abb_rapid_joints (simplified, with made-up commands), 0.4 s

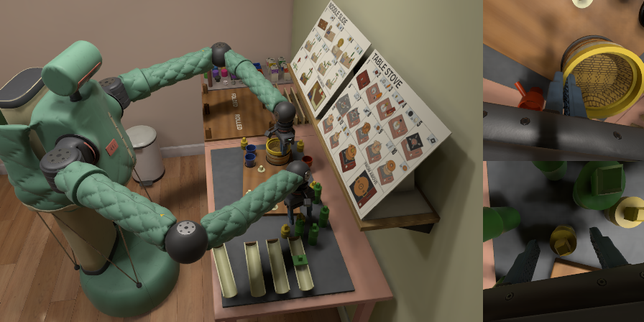R joints 91 35 -99 87 -100 86 -66, 898 -187 50, 10 -18 -98, -86 -50 0, 70. L joints 98 36 -102 94 -85 82 -100, 838 139 111, 0 0 -100, -38 92 0, 4. Torso joints 510. Camera 769 -1113 1155, -7 75 -66, 100 6 -4
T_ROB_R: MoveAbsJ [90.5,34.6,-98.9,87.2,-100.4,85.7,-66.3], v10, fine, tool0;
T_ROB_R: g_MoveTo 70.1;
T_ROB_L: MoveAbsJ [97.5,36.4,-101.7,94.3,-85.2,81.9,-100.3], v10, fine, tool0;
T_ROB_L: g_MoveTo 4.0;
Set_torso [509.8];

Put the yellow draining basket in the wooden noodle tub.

T_ROB_R: MoveAbsJ [89.4,34.6,-99.3,86.7,-101.3,84.4,-66.5], v60, fine, tool0;
T_ROB_L: MoveAbsJ [96.7,36.3,-101.9,94.3,-85.9,81.2,-100.2], v30, fine, tool0;
T_ROB_L: g_MoveTo 0.0;
